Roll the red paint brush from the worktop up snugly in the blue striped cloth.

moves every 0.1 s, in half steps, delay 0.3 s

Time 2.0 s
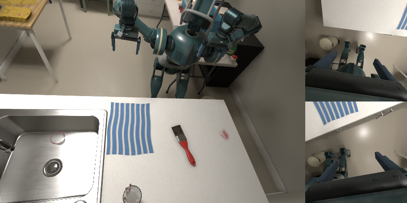C554 R494633418501600501400501500110e481611484 L605619416499600500400499501110e664587457

hold
B500499500
B501497500
B503494501
B504490502
B505486502
B506483502
B507481502
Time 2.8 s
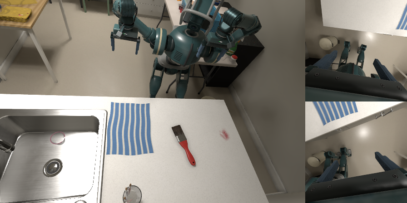C554 R492633416501600501400501500110e479611482 L603620415499600500400499500110e662587457

B508478502
B509476503
B510473504
B511471504
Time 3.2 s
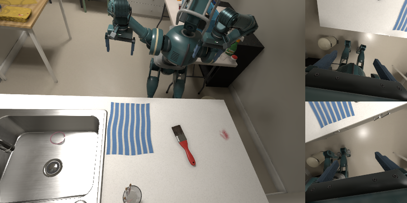C554 R484633413501600501400501500110e471611479 L595619412499600500400499500110e654587454

B512469504
B512467504
B513465504
B513464504
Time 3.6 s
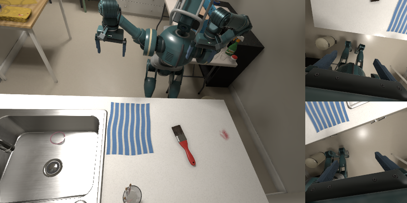C554 R474633408501600501400501498110e458611472 L585619408499600500400499499110e642587450

B514463505
B514462505
B515461505
B515461505
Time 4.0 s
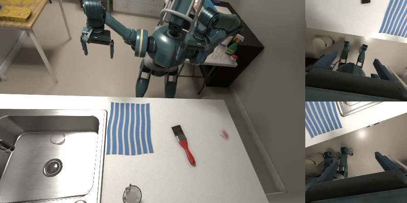C554 R460633400501600501400501497110e443611465 L571619402499600500400499497110e626587445

B514462505
B514462504
B514462504
B514463505
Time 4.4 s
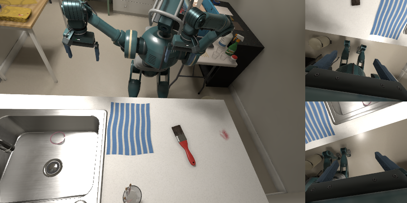C554 R444633392501600501400501496110e426611456 L555620395499600500400499496110e610587439

B513464505
B513465504
B512468504
B512470504
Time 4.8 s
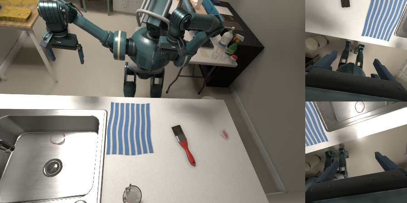C554 R429633383501600501400501494110e411611448 L540620388499600500400499494110e595587433

B511471504
B510473503
B509476503
B508479503
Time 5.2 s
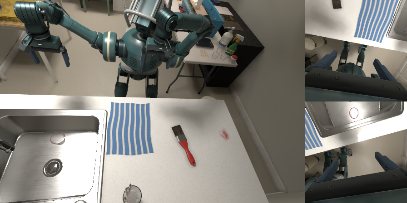C554 R417633376501600501400501493110e397611440 L528619382499600500400499493110e582587428

B506482502
B505485502
B505488502
B504491501
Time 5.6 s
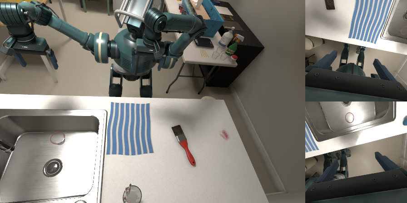C554 R406633370501600501400501492110e388611435 L517620377499600500400499492110e573587424

B502494500
hold
hold
hold
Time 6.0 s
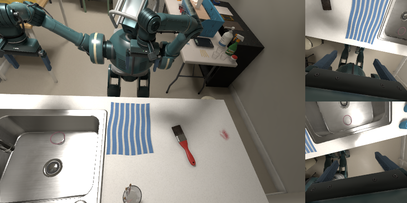C554 R403633368501600501400501492110e384611433 L514620375499600500400499492110e569587422

hold
hold
L514504491500498500490
L529510479500494500500
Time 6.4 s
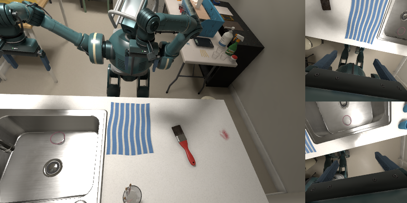C554 R403633368501600501400501492110e384611433 L514620376499600500400499492110e569587422

L546518468500492500500
L563524458500492500500
L578530446500490500500e540516487
L588532440501490498500e540518485
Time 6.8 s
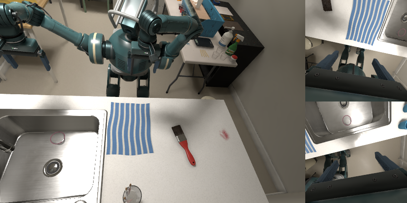C554 R403633368501600501400501492110e384611433 L519622372499600500401499488100e572588421

L592534437501488498500e540522480
L594536436500488500500e539526477
L594538436500488500500e534528477
L592542437498488499500
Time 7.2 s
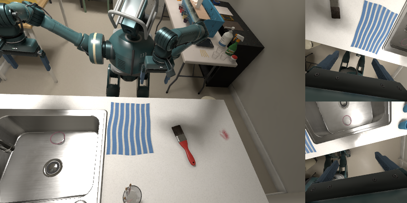C554 R403633368501600501400501492110e384611433 L535627361499600500402500482100e582593417

L589548438499490497500e537540468
L588552440501490498500e536546462
L585558441500490500500e529546466
L582564443498492499500e528550467
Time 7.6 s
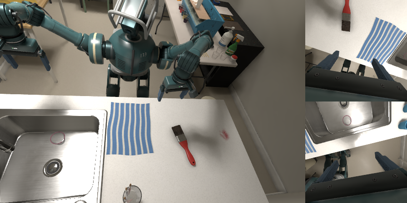C554 R403633368501600501400501492110e384611433 L556636347499600500404499473100e590600411

L573566450499494497500e526550468
L561562457500496500500
L546550468500498500500
L534536477
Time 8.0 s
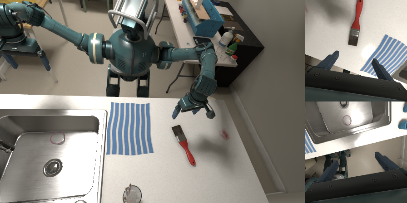C554 R403633368501600501400501492110e384611433 L574650334500600500406500466100e596611404

L518518487
hold
hold
hold
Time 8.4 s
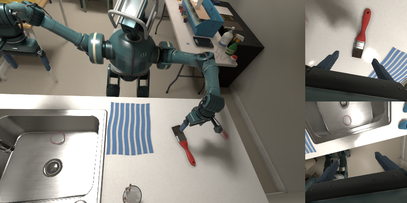C554 R403633368501600501400501492110e384611433 L584660327500600501406500465100e597616400

hold
L495520497
L490542493
L487568486e515538488
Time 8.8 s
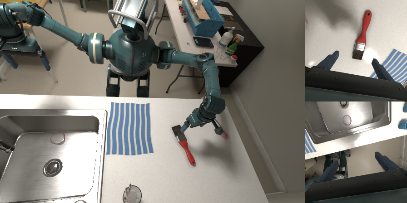C554 R403633368501600501400501492110e384611433 L584660327500600500406500465100e597616400

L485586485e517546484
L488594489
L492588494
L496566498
